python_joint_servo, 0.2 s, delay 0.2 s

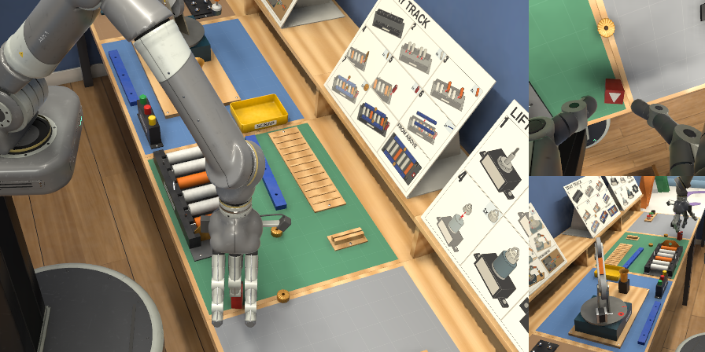R joints 17 32 -18 107 -4 46 43, 503 -301 87, -1 -9 -100, -6 -99 9, 44, tips 0 -38 176, 30 121 160, 0 29 178, -30 125 157. Torso joints 732. Base. Camera 489 -1245 1238, 5 73 -68, 100 -6 1
arm.servo_j([0.301, 0.561, -0.314, 1.871, -0.074, 0.811, 0.750])
arm.gripper.move(0.044)
arm.move_thumb(0.000, -0.038, 0.176)
arm.move_index(0.030, 0.121, 0.160)
arm.move_middle(0.000, 0.029, 0.178)
arm.move_ring(-0.030, 0.125, 0.157)
torso.move(0.732)
base.move(0.000, 0.000, 0.000)

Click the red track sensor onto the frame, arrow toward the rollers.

arm.servo_j([0.306, 0.568, -0.313, 1.866, -0.063, 0.816, 0.758])
arm.gripper.move(0.039)
arm.move_thumb(0.000, -0.033, 0.176)
arm.move_index(0.030, 0.125, 0.157)
arm.move_middle(0.000, 0.028, 0.178)
